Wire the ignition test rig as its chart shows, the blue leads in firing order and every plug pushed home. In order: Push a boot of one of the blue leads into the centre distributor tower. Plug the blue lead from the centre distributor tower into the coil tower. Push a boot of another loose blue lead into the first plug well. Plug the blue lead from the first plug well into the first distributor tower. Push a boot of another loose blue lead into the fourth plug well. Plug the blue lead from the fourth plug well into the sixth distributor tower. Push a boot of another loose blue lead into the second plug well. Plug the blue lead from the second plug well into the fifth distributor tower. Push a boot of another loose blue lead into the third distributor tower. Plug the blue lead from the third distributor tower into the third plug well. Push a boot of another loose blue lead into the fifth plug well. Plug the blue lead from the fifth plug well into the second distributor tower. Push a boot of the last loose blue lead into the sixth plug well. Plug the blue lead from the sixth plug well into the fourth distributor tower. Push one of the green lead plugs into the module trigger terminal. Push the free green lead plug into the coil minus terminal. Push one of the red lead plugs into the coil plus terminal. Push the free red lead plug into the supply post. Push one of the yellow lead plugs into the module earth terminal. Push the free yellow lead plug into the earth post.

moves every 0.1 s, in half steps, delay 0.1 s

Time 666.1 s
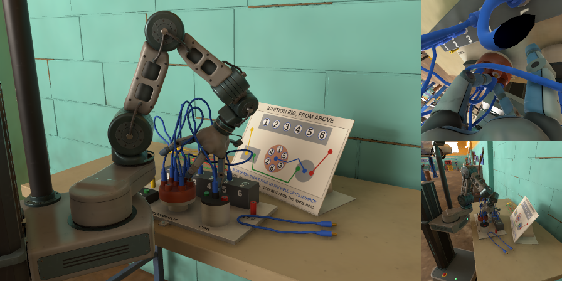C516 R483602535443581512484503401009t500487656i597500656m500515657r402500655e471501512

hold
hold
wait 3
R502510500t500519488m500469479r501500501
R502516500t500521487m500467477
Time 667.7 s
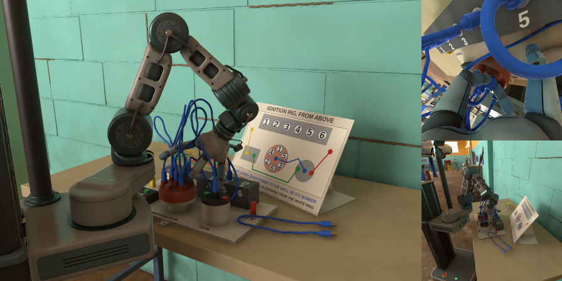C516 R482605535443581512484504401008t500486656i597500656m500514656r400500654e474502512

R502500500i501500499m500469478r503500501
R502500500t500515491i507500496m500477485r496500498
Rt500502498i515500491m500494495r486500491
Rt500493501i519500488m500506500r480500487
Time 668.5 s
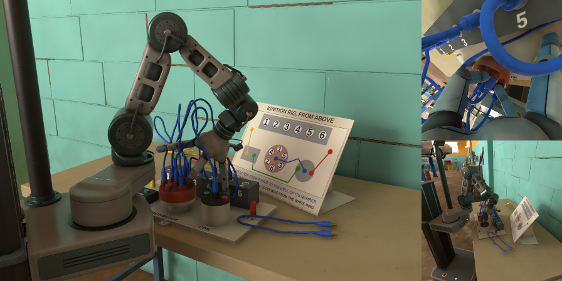C516 R483605535444582512484503401024t500478658i621500641m500522657r376500639e473502512

R502498500t500500501m500499500r498500498
R508490499t500506498i499500500m500492496r503500503
R514480499498498500500t500504500i500500499m500494500
R520474498496498500500t500505500
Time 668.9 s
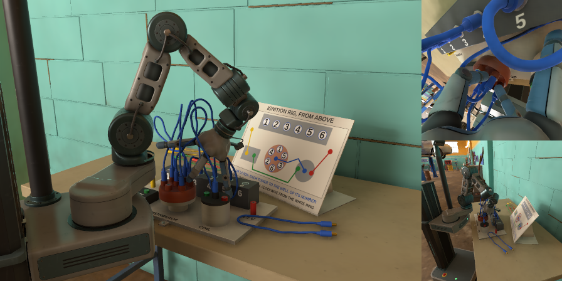C516 R484603535444582511484503401018t500481657i623500639m500518656r374500636e472502512

R522470498496498502500t500503501r502500502
R530468499496500502500t500505500m500496500
R538468498t500505500i501500500m500495500
R542470498t500505500m500494500
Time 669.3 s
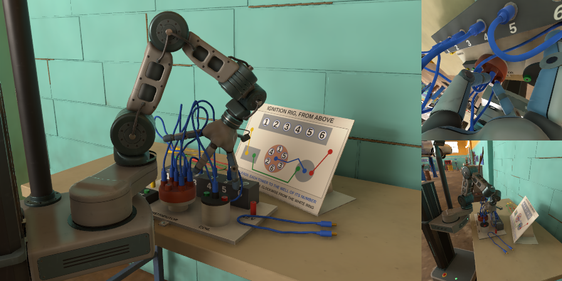C516 R491596535444582508485500401010t500485657i624500638m500514658r376500638e475502511

R542470498t500505500m500495500
R538474498t500505500m500495500
R530480497t500495500m500506500
R516488500t500488500m500512500
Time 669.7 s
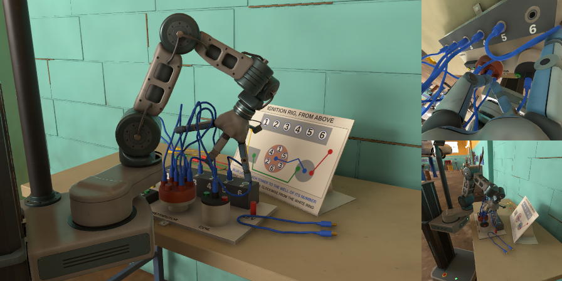C516 R499590535444582508485500401002t500490658i624500638m500510658r376500638e482503509

hold
hold
Rt500498500r499500499
hold
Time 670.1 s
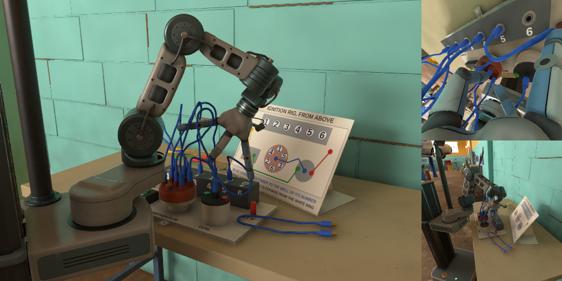C516 R499590535444582509485500401025t500478658i624500638m500522658r376500638e483504508

hold
hold
Rr500500499
hold
hold
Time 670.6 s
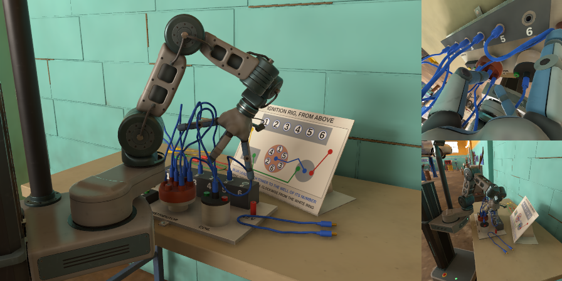C516 R499590535444582509484500401025t500478658i624500638m500522658r376500638e483504508

hold
Rr501500501
Rr501500501
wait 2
R516496504500500498500m500499500
R534492506501500494500t500501499m500498499r498500499
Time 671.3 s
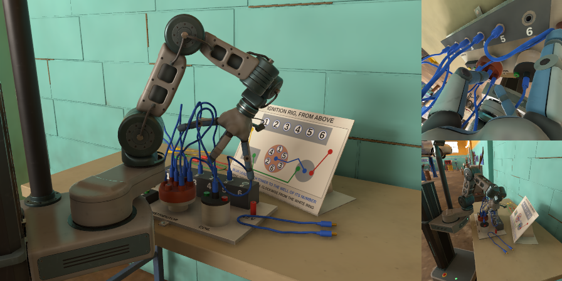C516 R499590535444582509484500401025t500478658i624500638m500522658r378500639e484504508

R552490505499500490500t500504498i498500502m500493497r499500500
R562488506499500488500t500501500i500500499m500499500r499500499
R566488507499500488500t500502499i499500500m500496498r501500501
R570488505499500488500t500505498i497500503m500492496r505500504
